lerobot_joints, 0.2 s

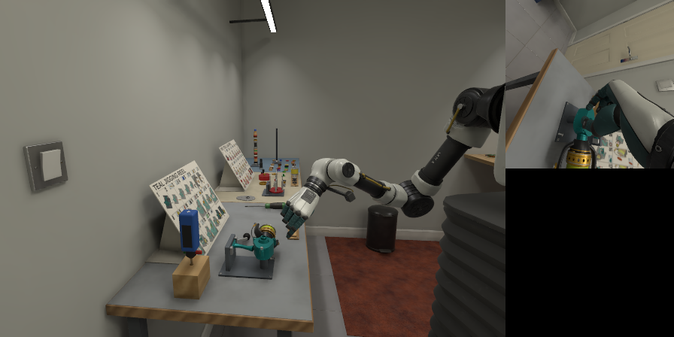R joints 6 27 116 44 -71 -55, 494 -283 927, 45 -19 -87, 49 87 7, 5, tips 15 33 123, 16 62 124, 6 43 74, -10 40 65, -22 39 59. Torso joints 390. Base. Camera 699 507 1300, -12 -97 -21, -99 12 -2
{"j1.pos": 6.0, "j2.pos": 27.2, "j3.pos": 116.2, "j4.pos": 44.0, "j5.pos": -70.9, "j6.pos": -55.3, "grip.pos": 5, "thumb_x.pos": 15.2, "thumb_y.pos": 32.5, "thumb_z.pos": 123.0, "index_x.pos": 15.6, "index_y.pos": 62.0, "index_z.pos": 124.2, "middle_x.pos": 6.1, "middle_y.pos": 43.5, "middle_z.pos": 73.7, "ring_x.pos": -9.8, "ring_y.pos": 40.2, "ring_z.pos": 65.4, "little_x.pos": -21.6, "little_y.pos": 39.3, "little_z.pos": 59.0, "t1.pos": 389.7, "forward.pos": 0.0, "left.pos": 0.0, "turn_left.pos": 0.0}

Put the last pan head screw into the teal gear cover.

{"j1.pos": 0.2, "j2.pos": 30.8, "j3.pos": 117.9, "j4.pos": 46.3, "j5.pos": -62.7, "j6.pos": -63.8, "grip.pos": 3, "thumb_x.pos": 15.2, "thumb_y.pos": 30.5, "thumb_z.pos": 124.0, "index_x.pos": 15.6, "index_y.pos": 63.0, "index_z.pos": 125.2, "middle_x.pos": 6.1, "middle_y.pos": 43.5, "middle_z.pos": 74.7, "ring_x.pos": -9.8, "ring_y.pos": 40.2, "ring_z.pos": 66.4, "little_x.pos": -21.2, "little_y.pos": 39.8, "little_z.pos": 58.7, "t1.pos": 389.7, "forward.pos": 0.1, "left.pos": -0.2, "turn_left.pos": 0.0}
